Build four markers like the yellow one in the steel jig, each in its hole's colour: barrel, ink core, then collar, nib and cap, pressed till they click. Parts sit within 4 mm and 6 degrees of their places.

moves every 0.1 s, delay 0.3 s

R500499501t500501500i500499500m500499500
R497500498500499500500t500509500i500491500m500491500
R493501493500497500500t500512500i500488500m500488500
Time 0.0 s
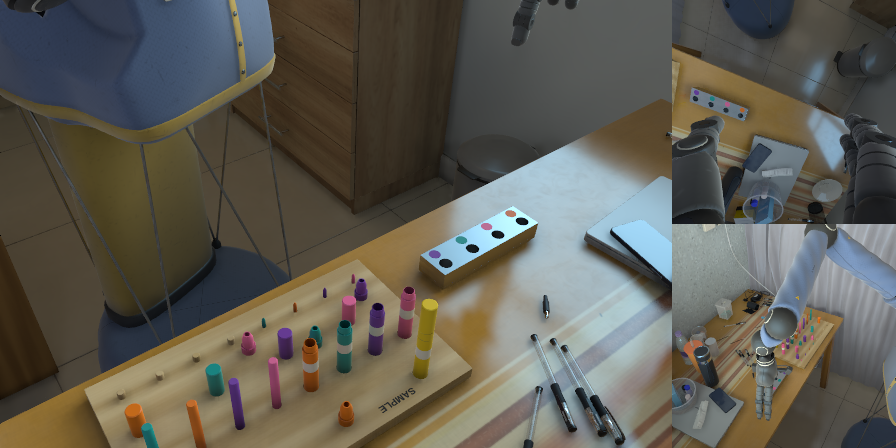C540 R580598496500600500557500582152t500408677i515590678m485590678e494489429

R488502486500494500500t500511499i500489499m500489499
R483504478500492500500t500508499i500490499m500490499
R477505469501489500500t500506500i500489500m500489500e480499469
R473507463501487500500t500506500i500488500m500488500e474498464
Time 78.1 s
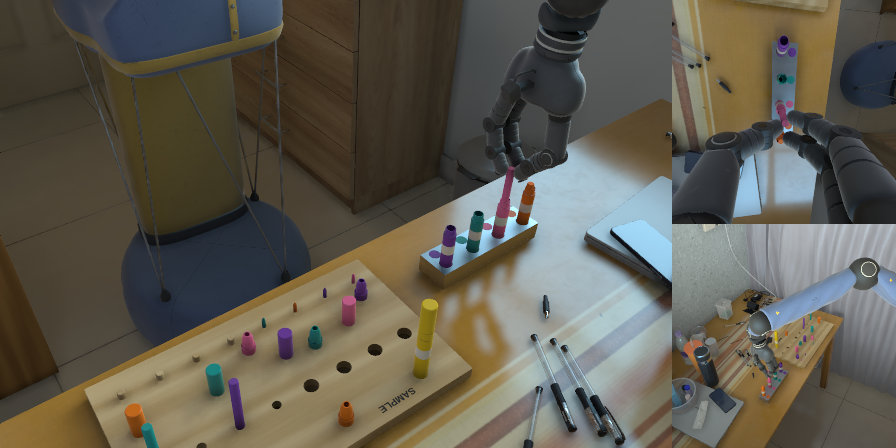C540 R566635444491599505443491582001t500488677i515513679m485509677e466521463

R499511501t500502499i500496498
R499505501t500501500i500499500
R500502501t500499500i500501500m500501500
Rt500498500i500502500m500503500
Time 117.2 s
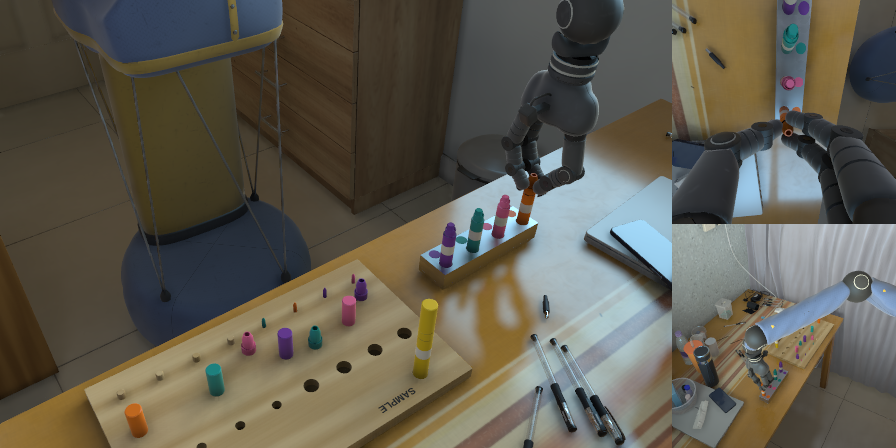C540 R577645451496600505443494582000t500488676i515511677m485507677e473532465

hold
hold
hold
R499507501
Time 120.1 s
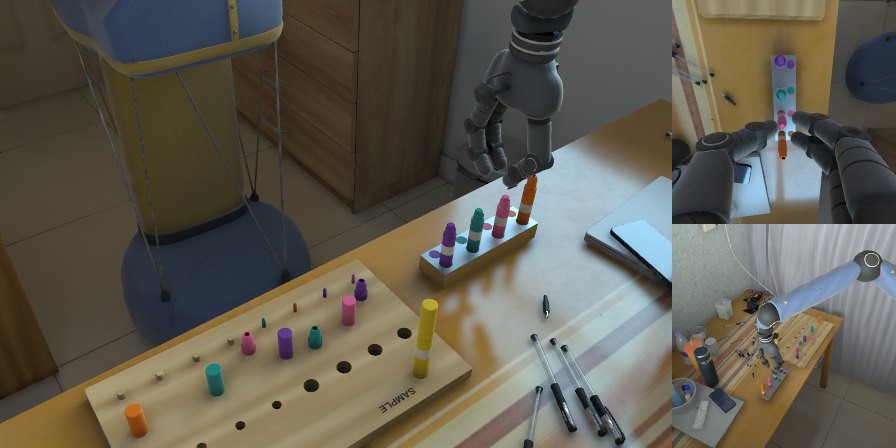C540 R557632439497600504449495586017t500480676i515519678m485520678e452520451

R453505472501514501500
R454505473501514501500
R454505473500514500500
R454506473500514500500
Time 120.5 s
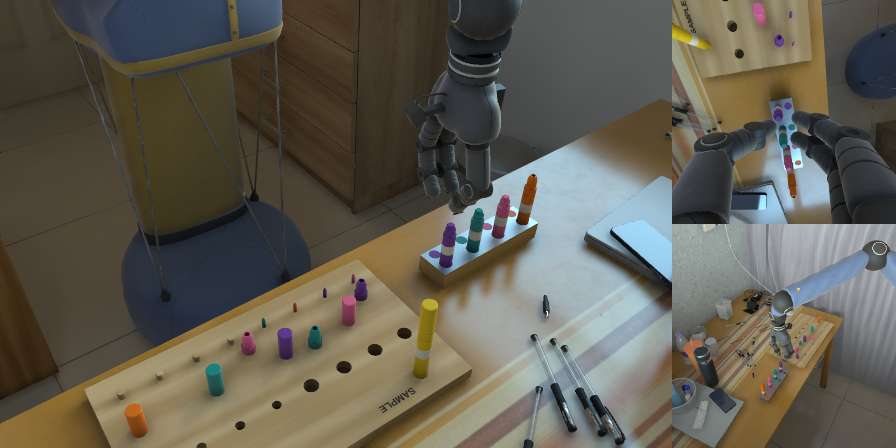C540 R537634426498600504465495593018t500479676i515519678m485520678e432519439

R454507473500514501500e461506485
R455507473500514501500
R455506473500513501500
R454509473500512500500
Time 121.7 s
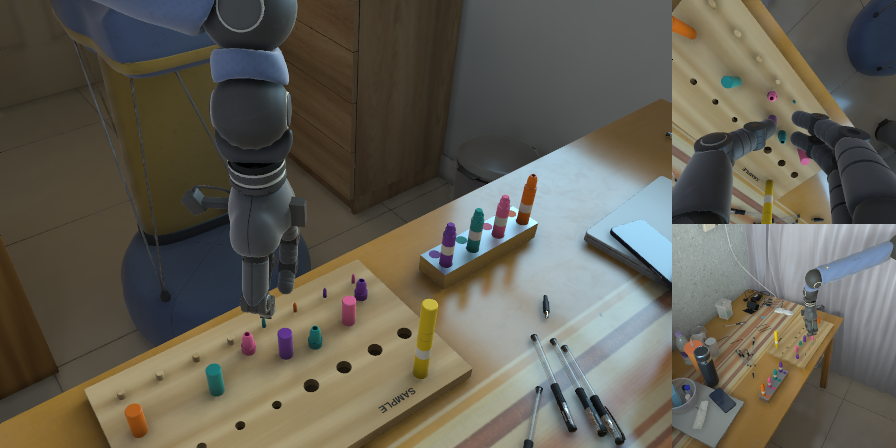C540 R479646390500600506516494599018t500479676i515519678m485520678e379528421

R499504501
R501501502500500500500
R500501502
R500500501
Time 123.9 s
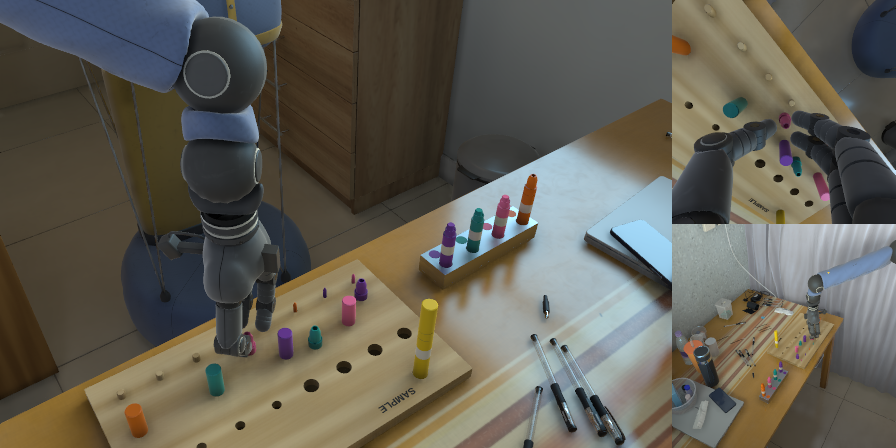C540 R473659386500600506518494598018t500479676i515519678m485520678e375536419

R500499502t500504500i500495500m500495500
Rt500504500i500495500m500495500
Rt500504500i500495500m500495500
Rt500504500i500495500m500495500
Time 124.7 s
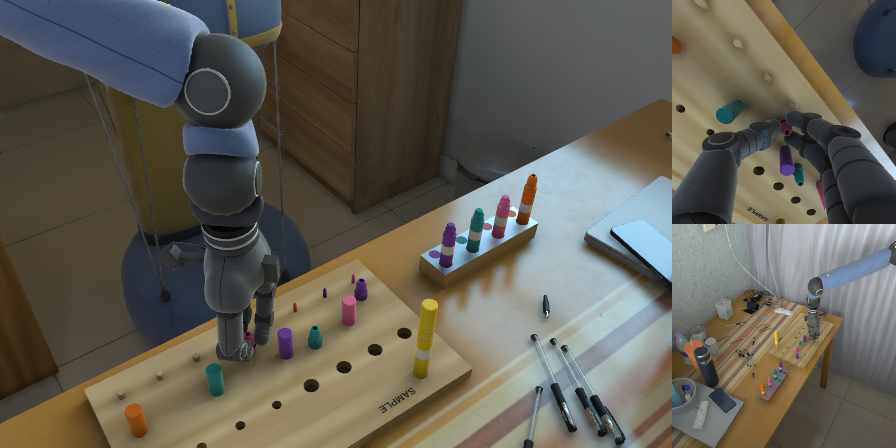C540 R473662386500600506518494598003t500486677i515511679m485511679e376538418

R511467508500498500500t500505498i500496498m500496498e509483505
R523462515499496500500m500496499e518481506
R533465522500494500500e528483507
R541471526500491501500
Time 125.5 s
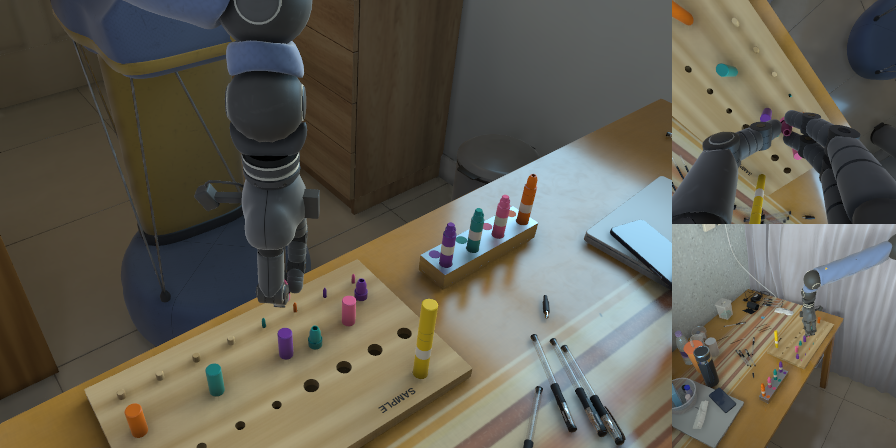C540 R486643395500600505508495600001t500486676i515510678m485510678e386526422

R548488530500485500500e547493515
R548490531500485499500e547495516
R548492530500484499500
R548492530500484500500
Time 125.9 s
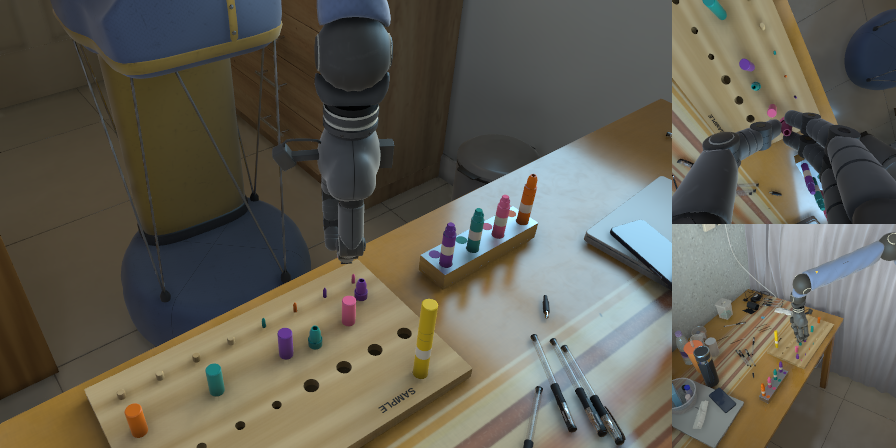C540 R506636407498600505489495599001t500486676i515510678m485510678e404521427

R548493530500485500500
R549494531500486500500
R548496530500488499500e548501526
R548497531499490499500
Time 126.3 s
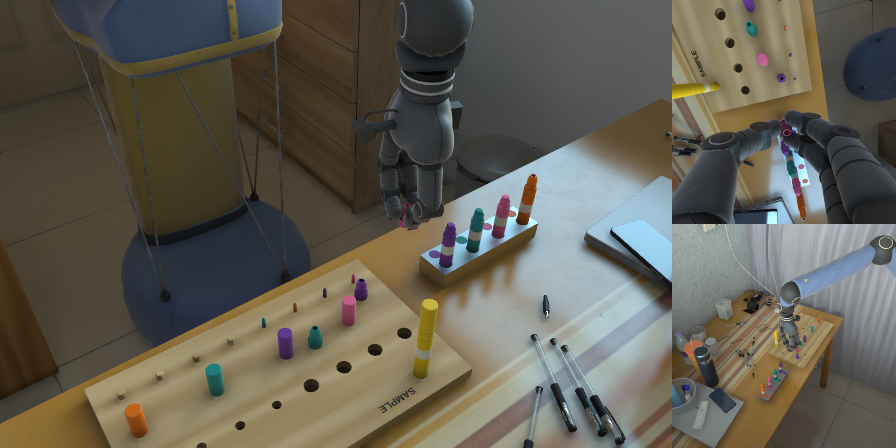C540 R527633419497600505466494594001t500486676i515510678m485510678e424518435

R546498530499491499500
R542503528500494500500
R537507523500496500500
R525511516
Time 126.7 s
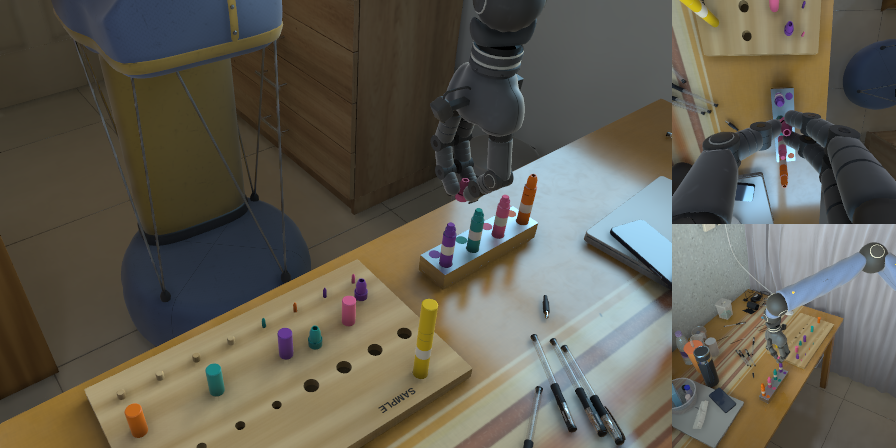C540 R548632432496600504449494586001t500486676i515510678m485510678e445518447

R513513509
R505509503
R501504502
R499501502
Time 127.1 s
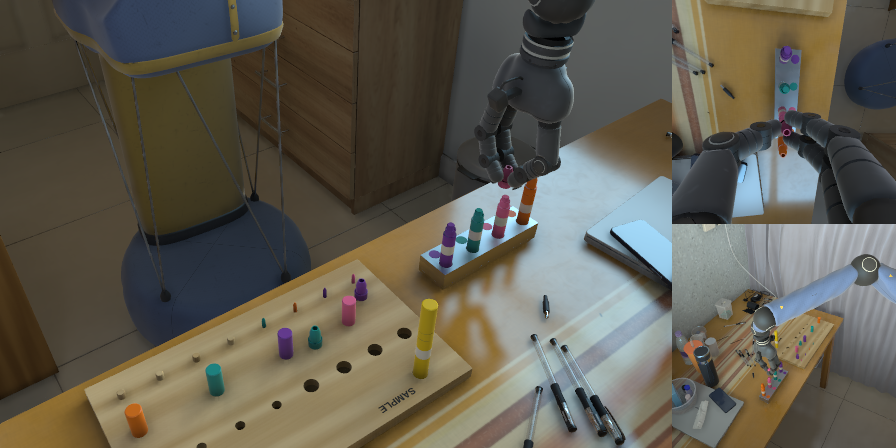C540 R564635442495600504443494582001t500486676i515510678m485510678e460522456

R499501502
R500500501
hold
hold
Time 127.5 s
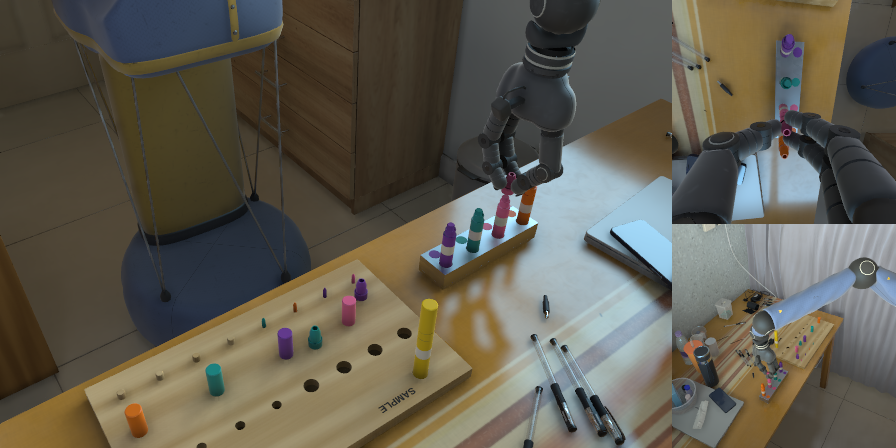C540 R565638443496600504443494582001t500486676i515510678m485510678e461524456

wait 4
R500500502
R500502502
R500505502
R499506502
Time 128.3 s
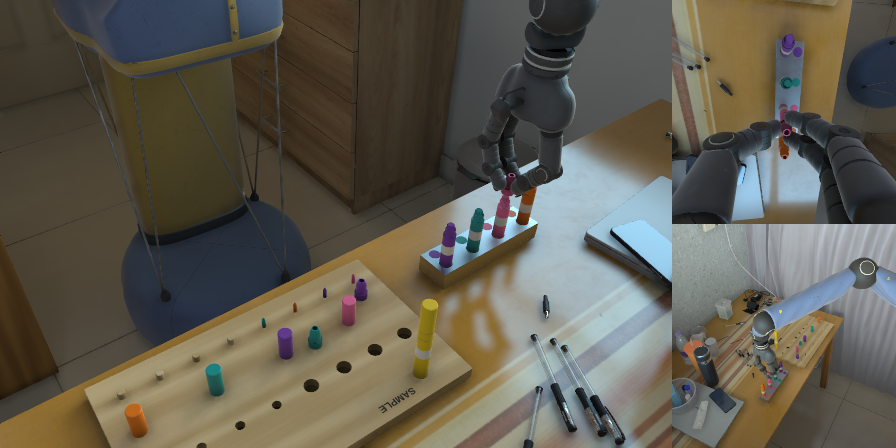C540 R565638442496600504443494582001t500486676i515510678m485510678e461524456

R499506502
R500506501
R500506501
R500506501
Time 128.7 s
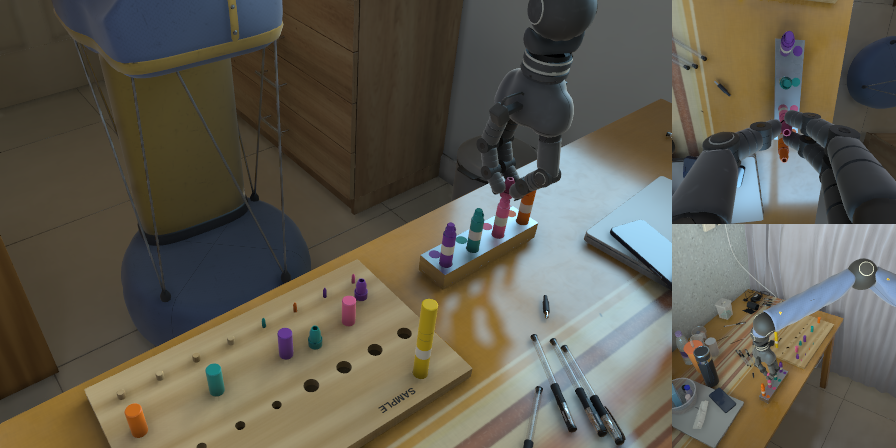C540 R565640443496600504443494582001t500486676i515510678m485510678e461526456

R500506502
R500506502
R500506501
R500508501
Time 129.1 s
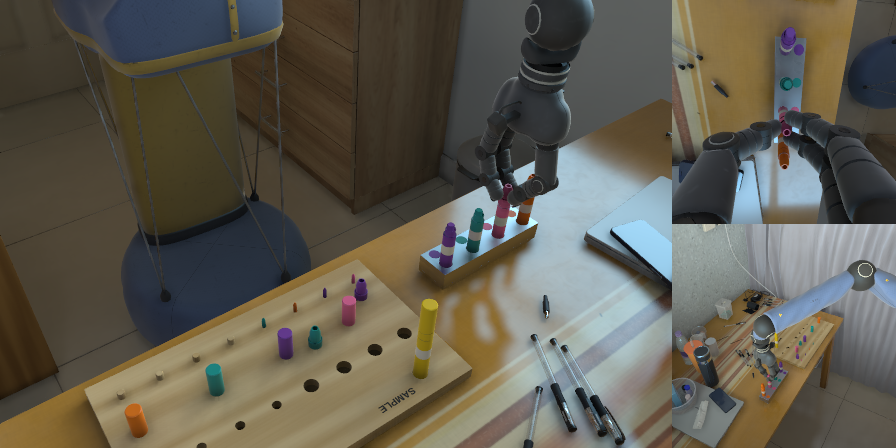C540 R565643443496600504443494582001t500486676i515510678m485510678e461528455

R500510502
R500510502
hold
hold
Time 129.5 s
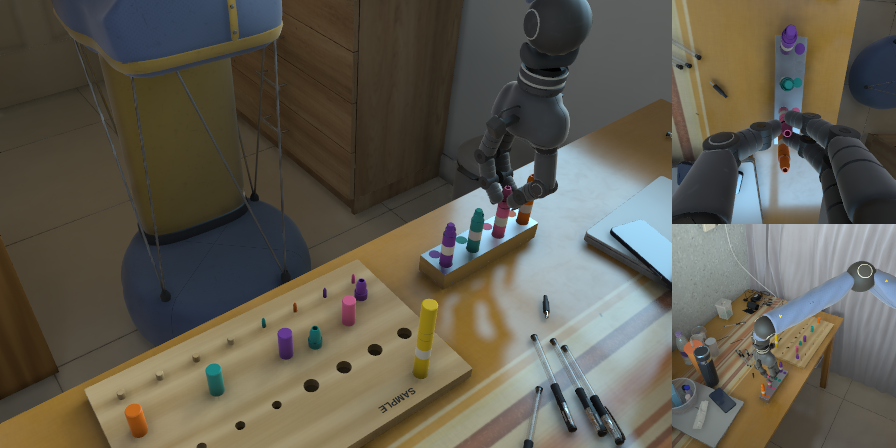C540 R565645443496600504443494582000t500487676i515509677m485509678e462529455

R500506502
R500503502m500498499
R499501502t500500499i500501500m500502500
R499499502t500492501i500510501m500510501
Rt500487501i500515501m500515501
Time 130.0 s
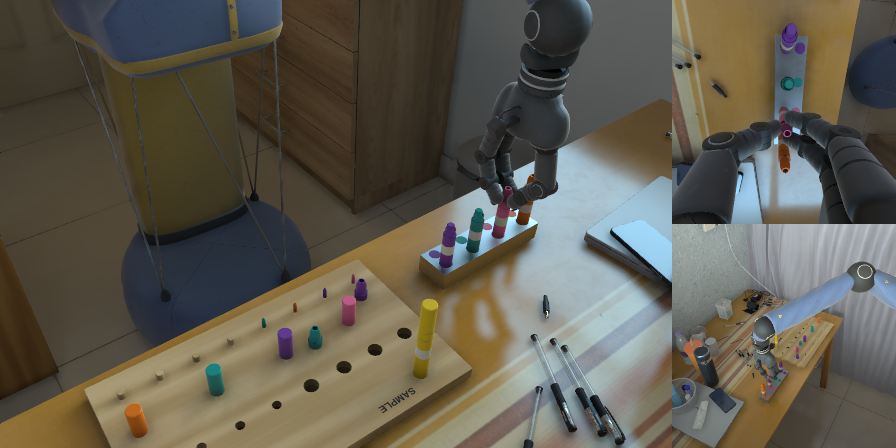C540 R565645443496600504443494582000t500487676i515510677m485509677e462529455

Rt500488501i500515501m500515501
Ri500512500m500512500
Ri500504500m500504500
hold
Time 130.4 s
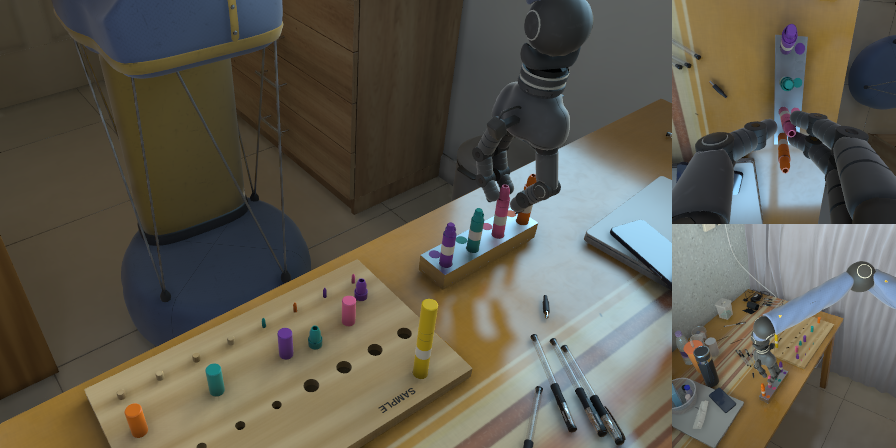C540 R565645443496600504443494582021t500477677i515520678m485520678e462529455

Ri500499500m500499500
R500498501i500499500m500499500
R500495501
R500490501t500505500i500496500m500496500
R500480501t500506500i500495500m500495500
R498472500i500495500m500495500
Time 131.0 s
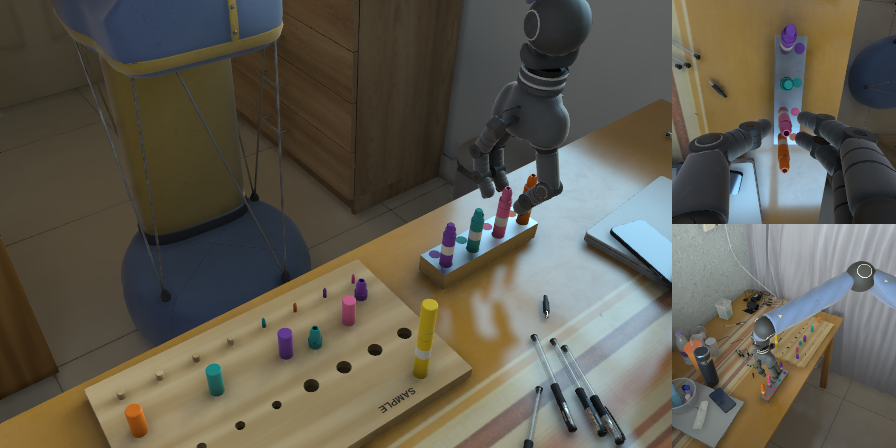C540 R565645443496600504443494582031t500473677i515526678m485526678e461529455

R488473493i500499500m500498500e491483500
R477480484t500505498i500497499m500496499
R466489474t500501500i500498500m500499500
R459497469500501500500m500499500
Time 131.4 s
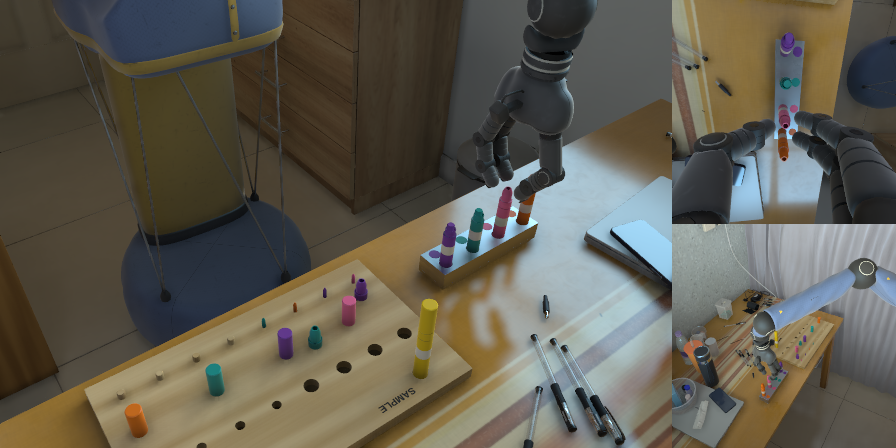C540 R565637443496600504443494582022t500478677i515522678m485522678e460524456

R456502467500502500500t500498501
R456504468
R456506468500502500500
R456507468500502501500e467502481
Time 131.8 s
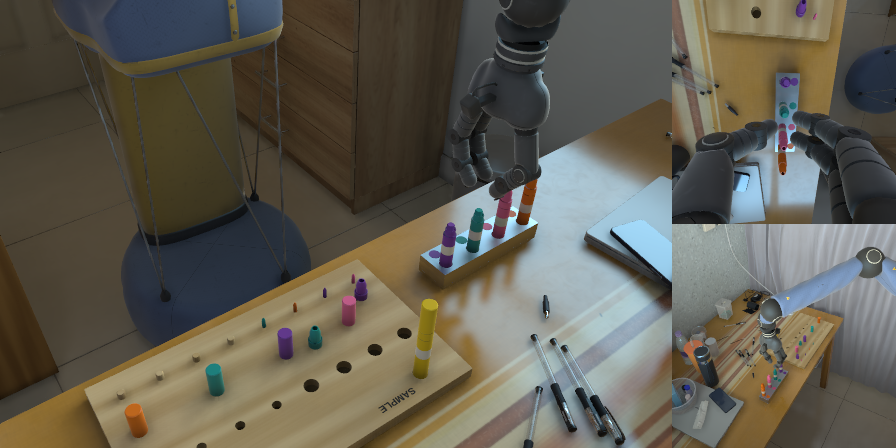C540 R551632432496600504444495582018t500480676i515520678m485520678e448518448

R456508468500502501500e468503483
R458509468500502500500e468505483
R457511468500502500500e468506484
R457511468500502500500
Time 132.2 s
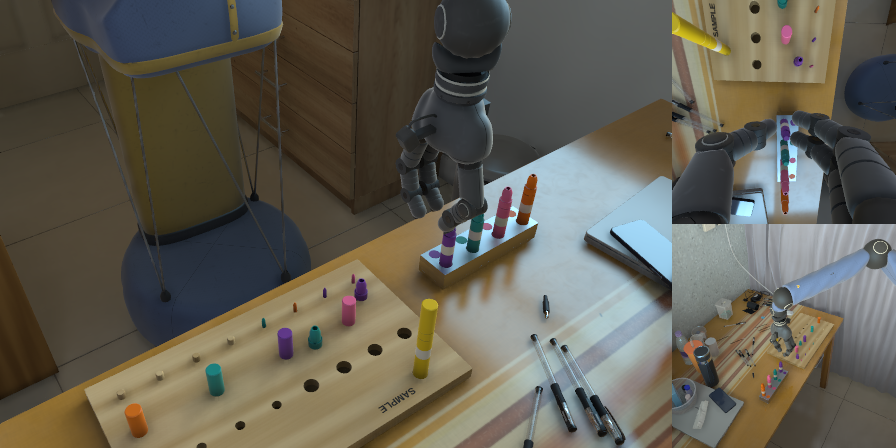C540 R532635418497600504446495584018t500479677i515520678m485520678e430518438

R458512469500502501500
R459514470500502501500
R464517474
R470519479
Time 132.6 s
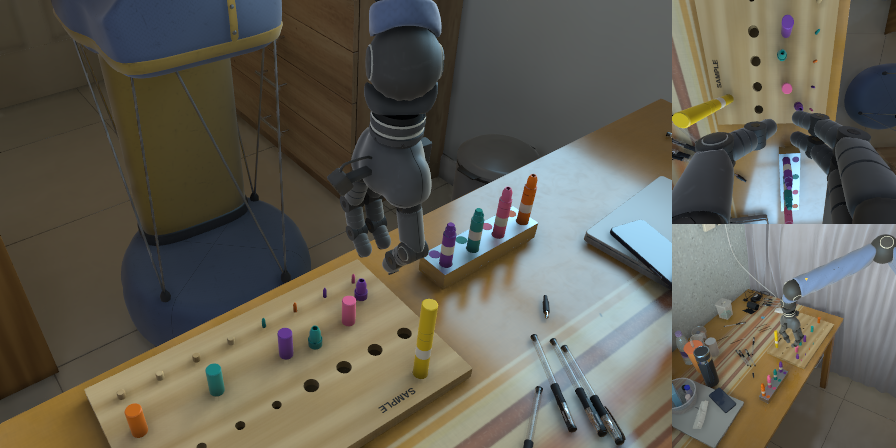C540 R514640403497600505448495586018t500479677i515520678m485520678e415519431

R481519487
R490516494
R497510498
R500504500
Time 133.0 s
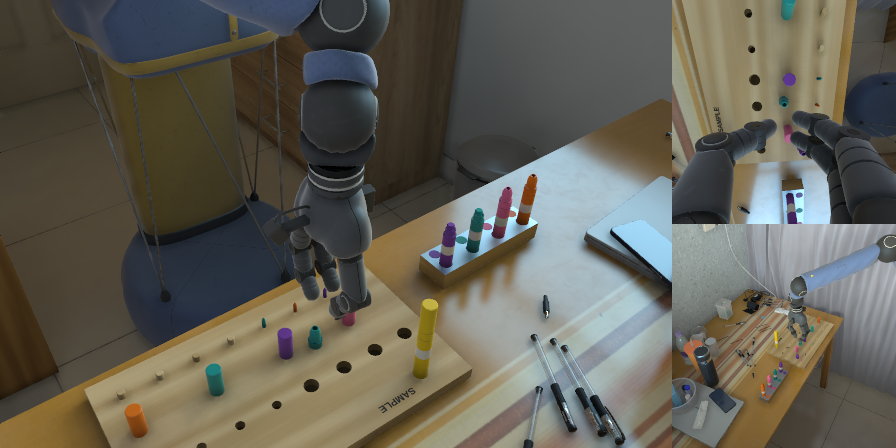C540 R498648391497600505450494586018t500479677i515520678m485520678e403524426

R500501501
R500501502
hold
hold
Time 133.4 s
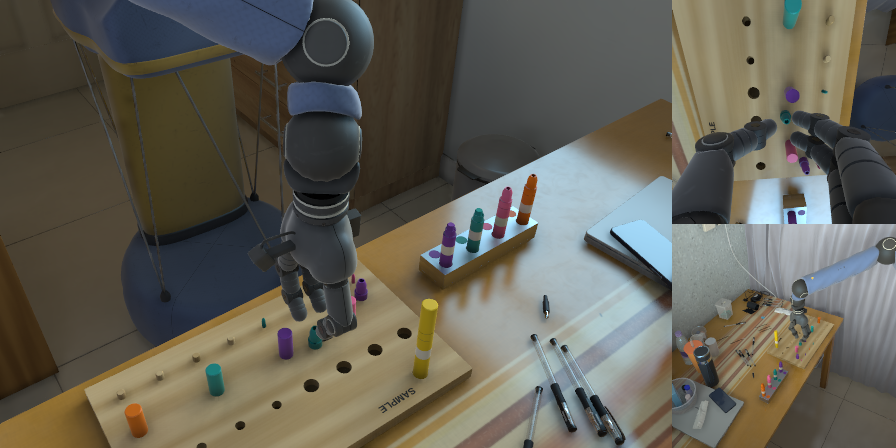C540 R495653389496600505450494586018t500479677i515520678m485520678e402527425

hold
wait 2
R500503501
R500508502
R500512502
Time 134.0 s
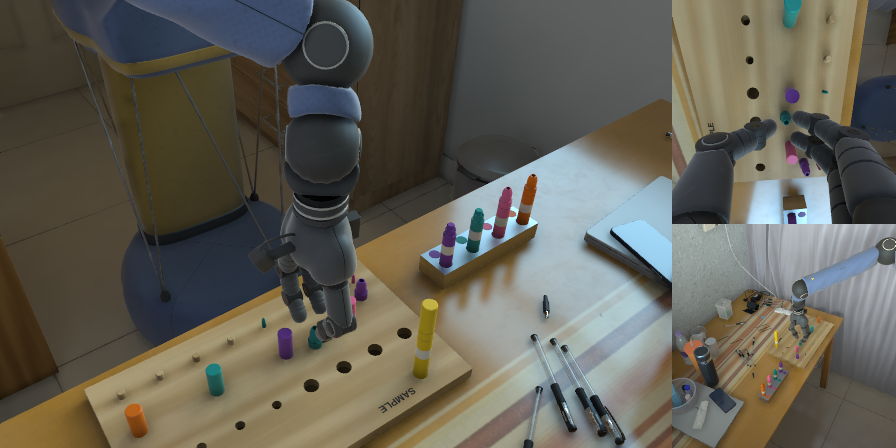C540 R495654389496600505450494586018t500479677i515520678m485520678e402527424

R500512502
R500510501e500517495
R500507501t500505500i500496500m500496500e498519494
R500505501i500495500m500495500
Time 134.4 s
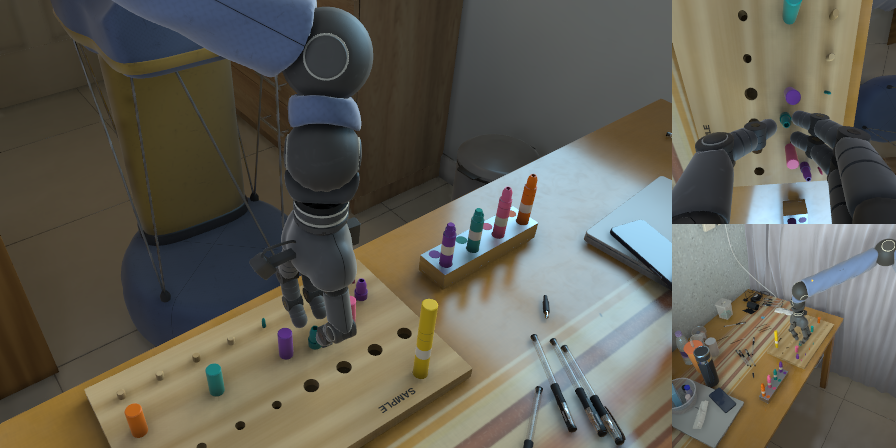C540 R495657389496600505450494586018t500479677i515520678m485520678e402530424

Rt500506500i500495500m500495500
Rt500505500i500495500m500495500
Rt500505500i500495500m500495500
R500499501t500506500i500495500m500495500
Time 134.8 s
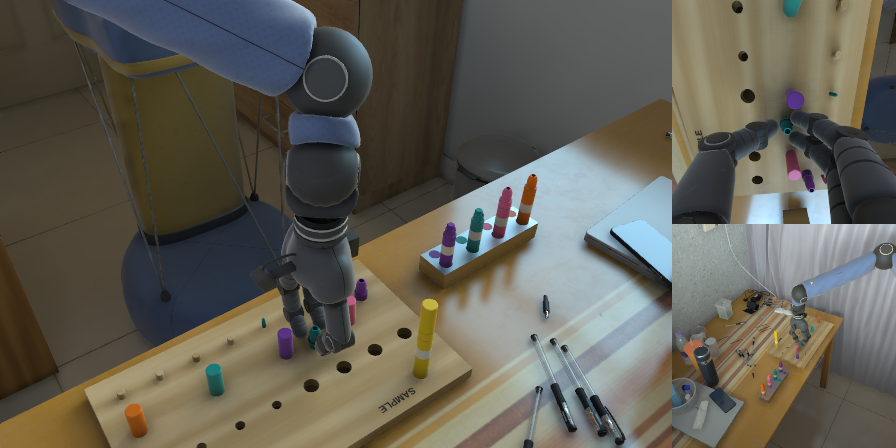C540 R495662389496600505450494586012t500483677i515517678m485517678e402535422

Rt500500499i500500499m500495500
Rt500503498i500497498m500498499
Rt500505497i500496498m500498498
R500497502t500505498m500500499
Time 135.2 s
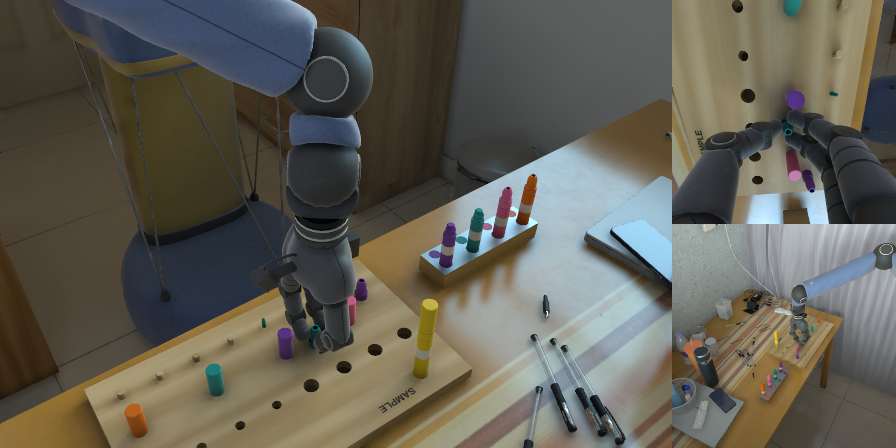C540 R495662389496600505450494586003t500487677i515513679m485512678e402535422

R500493502m500499499
R502485503
R505475505i500497499
R513467510
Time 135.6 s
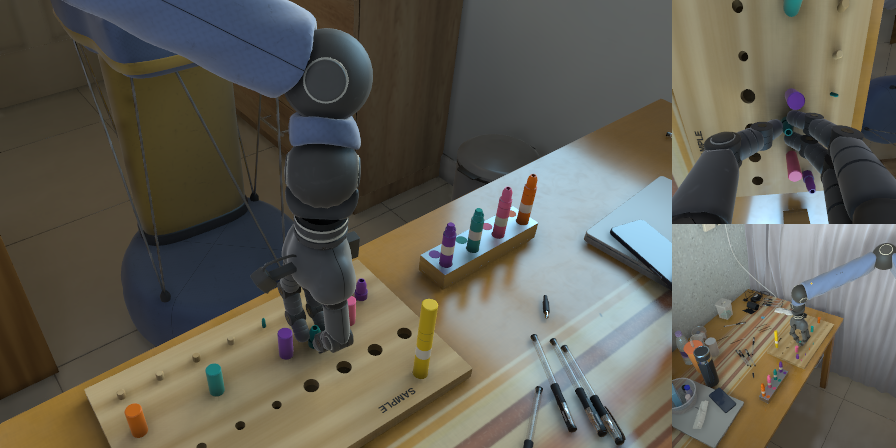C540 R495662389496600505450494586002t500488676i515513678m485512678e402535422

R522464518
R530467524500499500500
R536472528500498500500m500497499e530487513
R538478530500498501500
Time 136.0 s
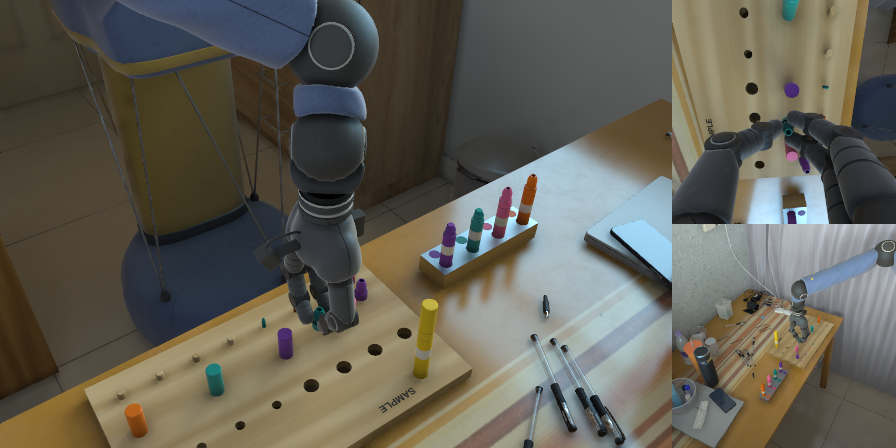C540 R498653391497600505450494586002t500488676i515513678m485512678e402530424

R540480531500498500500i500496499
R541483532500498500500
R541486532500498500500
R541488533500498500500
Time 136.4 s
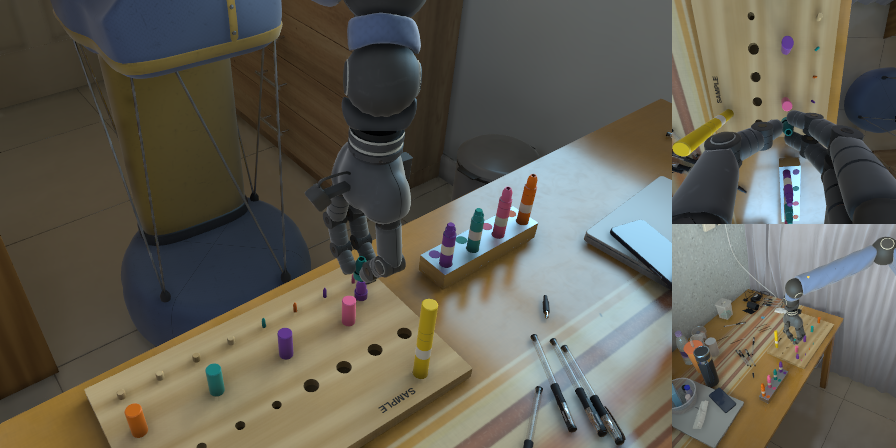C540 R512641402496600504448494585002t500488676i515513678m485512678e413523429

R541489533500497500500e539496520
R541491532e541488527
R541492532500498500500e541491528
R538497530e536502522
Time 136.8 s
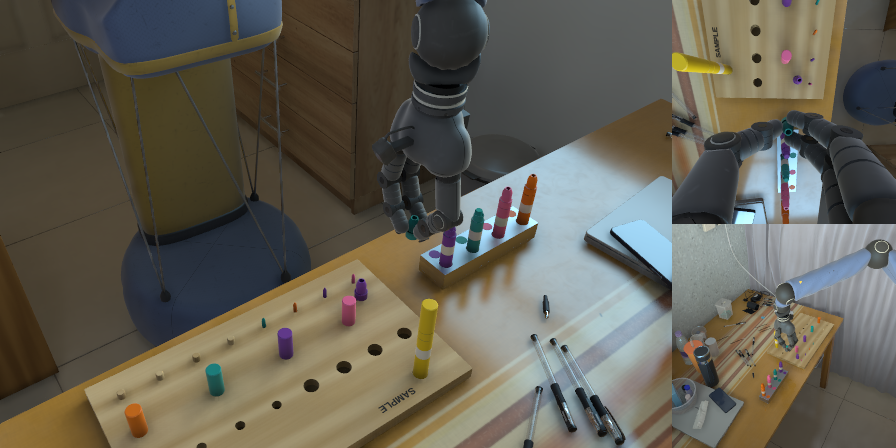C540 R530635416496600504446494584002t500488676i515512678m485511678e428521436

R533503526e531509517
R523509519t500505499
R513512511
R505510505t500505498m500497499
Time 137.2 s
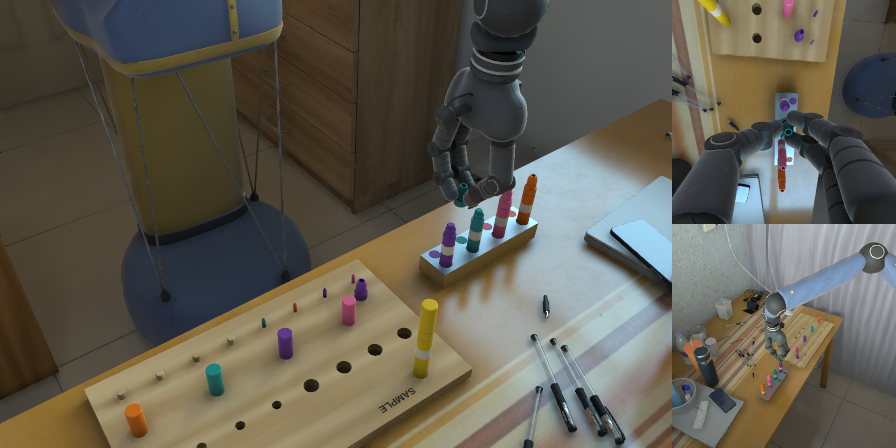C540 R547632429495600504443494582002t500488676i515512678m485511678e445518447

R501506502
R500502502
hold
R500500501
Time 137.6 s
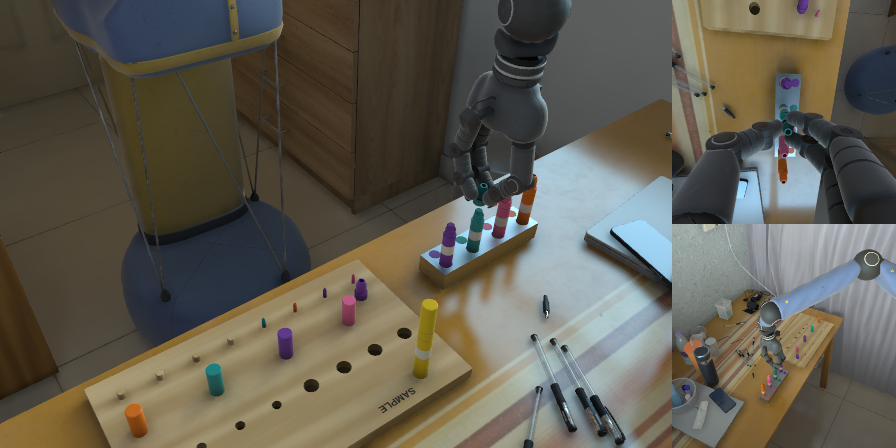C540 R554637434495600505443494582002t500488677i515513678m485511678e451521449

hold
R500499501
hold
hold
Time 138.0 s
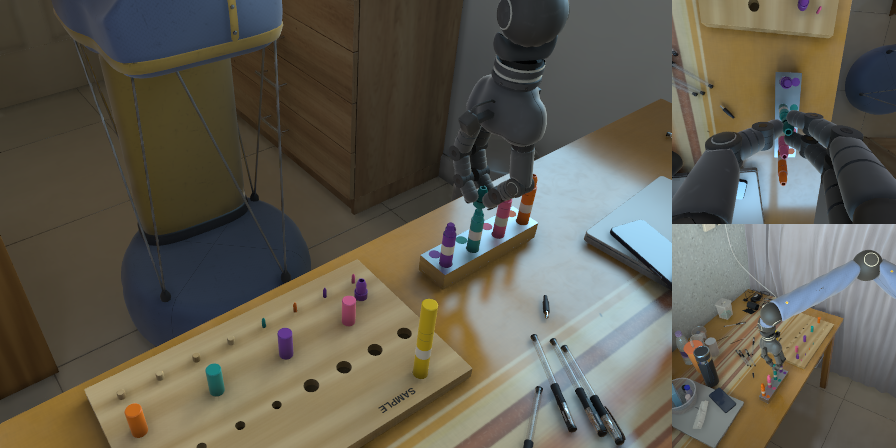C540 R554638434496600505443494582001t500488676i515513678m485512678e451522449

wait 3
R500501501
R501503501
R501505501
R501507501
R500508501
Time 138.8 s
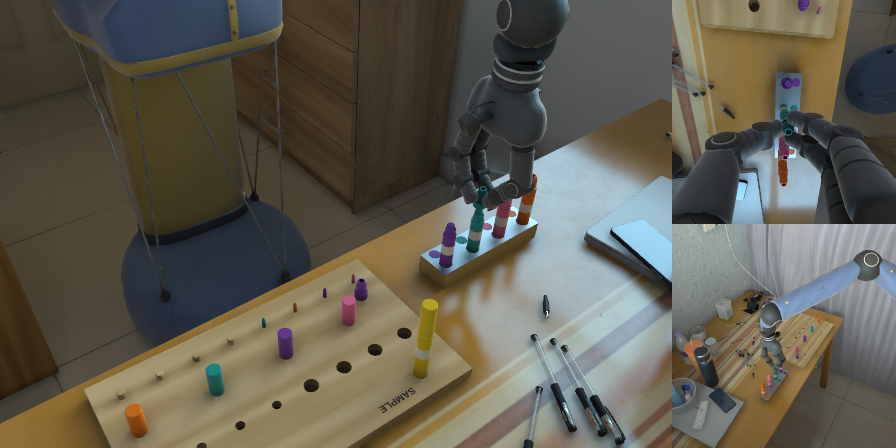C540 R554638434496600505443494582001t500488676i515513678m485512678e451522449

R500507501
R500507501
R500508501
R500508501
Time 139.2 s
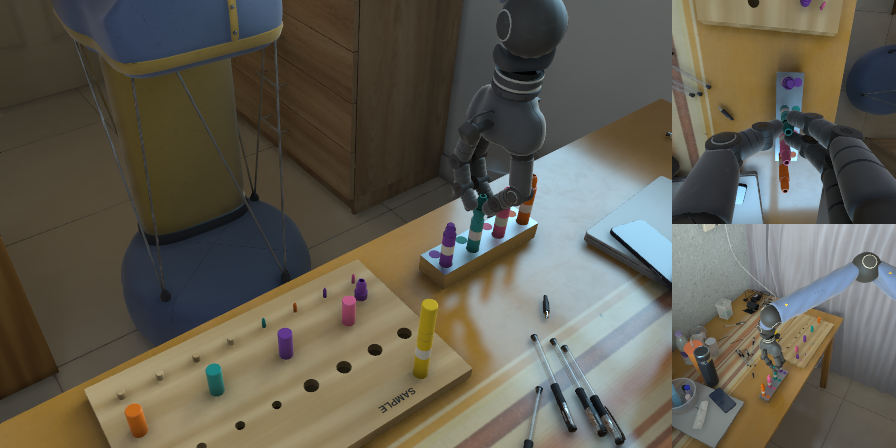C540 R554642434496600505443494582001t500488676i515513678m485512678e452524449

R500507501
R500509502
R500510501
hold
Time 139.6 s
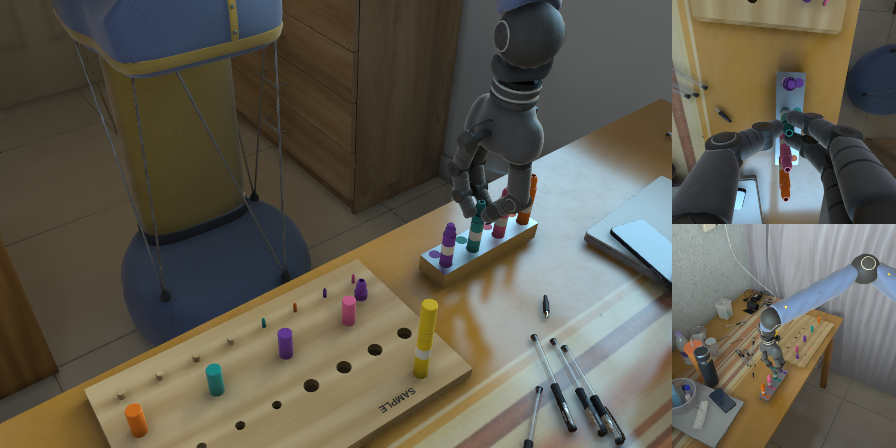C540 R554644434496600505443494582001t500489676i515512678m485511677e452526448

hold
hold
R500506502
R500503502
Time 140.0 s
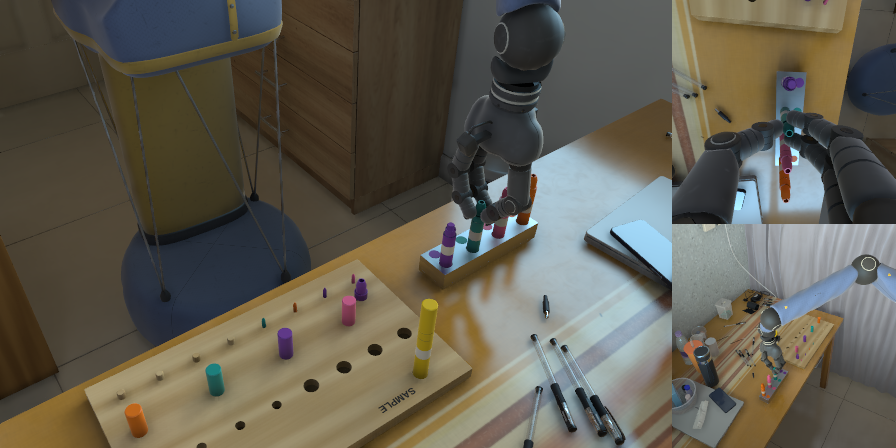C540 R554645434496600505443494582001t500489676i515512678m485511677e452527448

R500501501t500499500i500500499m500502501
R499499501t500491500i500508500m500509501
Rt500485501i500512500m500514501
Ri500512501m500514501
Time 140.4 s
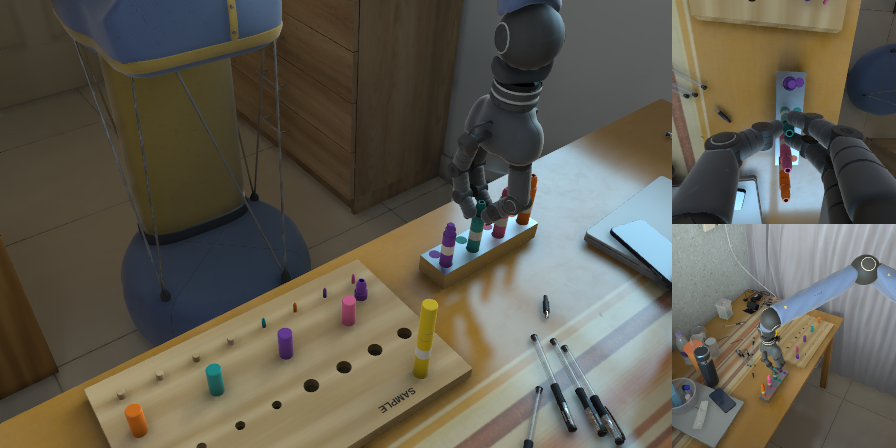C540 R554645434496600505443494582001t500489676i515512678m485511677e452527448

R500498502m500510501
Ri500503500m500503500
hold
hold
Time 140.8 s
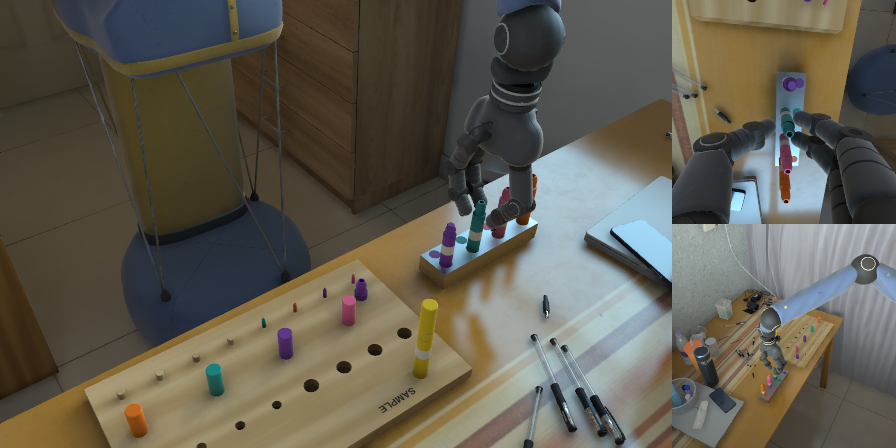C540 R554645434496600505443494582025t500476677i515523678m485523678e452527448

R500495501
R500490501t500505500i500496500m500496500
R500481501i500495500m500495500
R498476501i500495500m500495500
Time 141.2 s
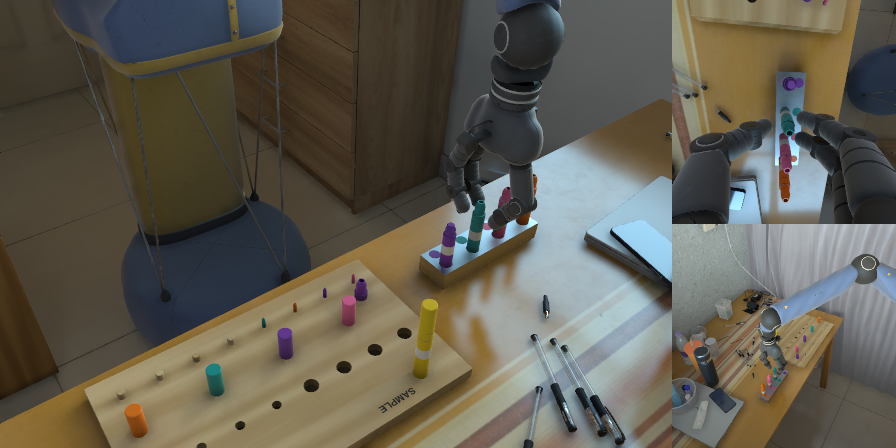C540 R554645434496600505443494582030t500473677i515526678m485526678e452526448

R488479496t500503499i500499500m500499500
R476486489500501500500t500506498i500497499m500497499
R464496482500503500500t500501500i500499500m500498500e469495482
R457504478500505500500i500499500e463499478
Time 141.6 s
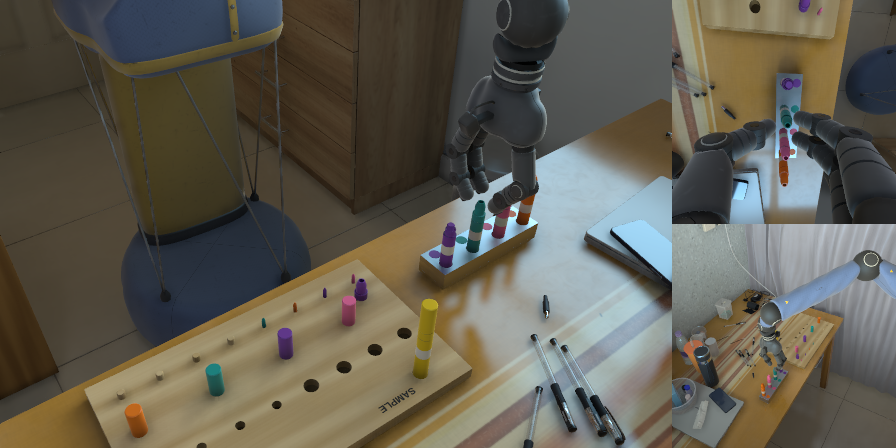C540 R553637433496600504443494582021t500478677i515521678m485521678e451522449

R453509477500506500500e460504475
R452512477500507500500e459506476
R453515477500507500500t500499500
R456517479500506501500
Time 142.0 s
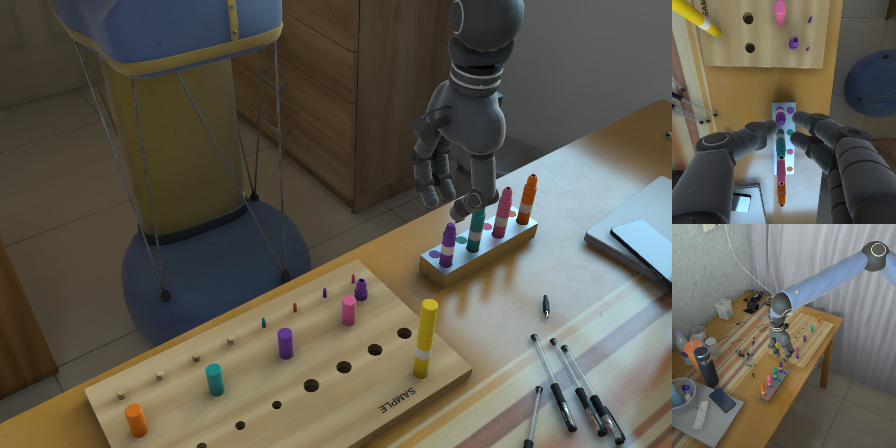C540 R537636425497600504448495585017t500480677i515520678m485520678e437519441

R463520482500505501500
R471523486500503500500
R482522492500502500500
R492517497
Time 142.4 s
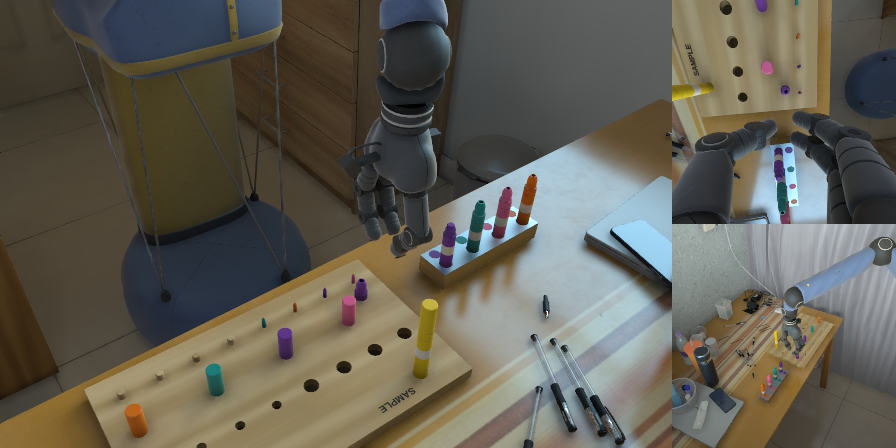C540 R518644415497600504456495590018t500479677i515520678m485519678e418521432

R498510501
R500505501
R500501501
R500500501
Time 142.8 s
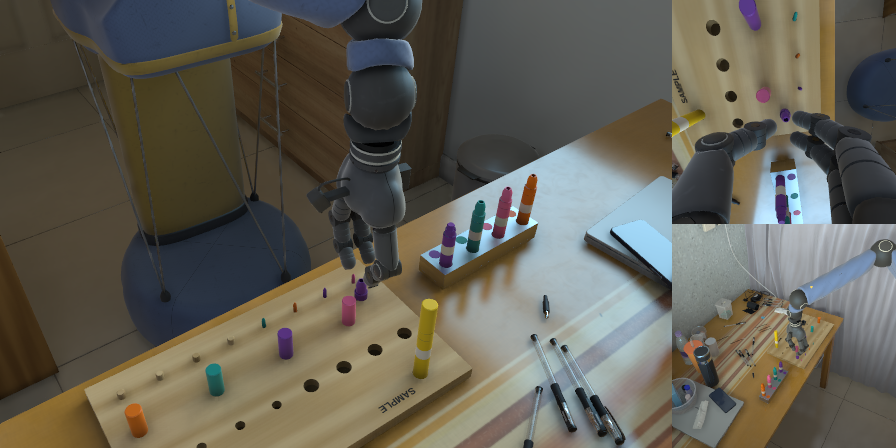C540 R511653411497600505458494591018t500479677i515520678m485519678e411527427

hold
R500499501
hold
hold
hold
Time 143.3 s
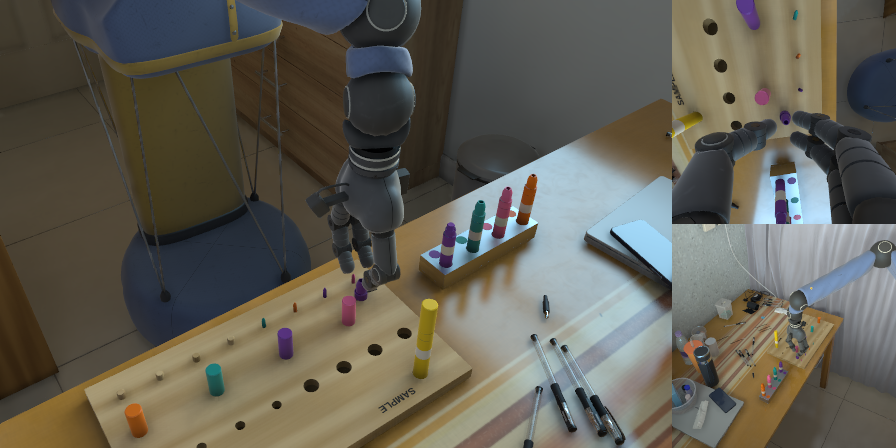C540 R511654411497600505458495591018t500479677i515520678m485519678e411528427

R500503501
R500508501
R500512501
R500513502
R500511502e505508499
R500508502t500504500i500497500m500496500e505505500
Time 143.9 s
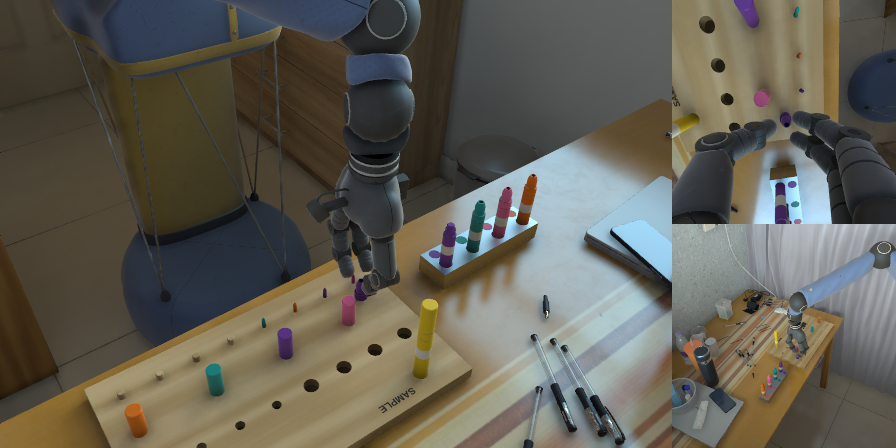C540 R511656411497600505458495591018t500479677i515520678m485519678e412529426

R500504501t500505500i500496500m500495500
Rt500505500i500496500m500495500
R500499501t500505500i500496500m500495500
Rt500505500i500496500m500495500
